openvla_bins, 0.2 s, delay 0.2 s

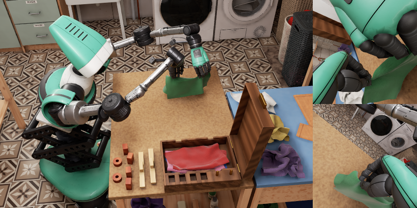R 80 -135 1605, 10 71 69, -5 -69 72, 0, tips 14 46 123, 22 56 125, 3 47 124, -12 47 122, -28 49 110. L 214 -142 1608, 30 67 68, -5 -70 72, 0, tips 15 -40 126, 21 -51 126, 4 -48 126, -12 -47 122, -27 -49 109. Base. Camera 1171, -4 -72 -70

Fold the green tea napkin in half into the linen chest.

129 138 130 128 128 128 0 128 128 128 128 128 128 128 128 128 128 128 128 128 128 128 129 139 129 127 127 131 0 128 128 128 128 128 128 128 128 128 128 128 128 128 128 128 128 128 128
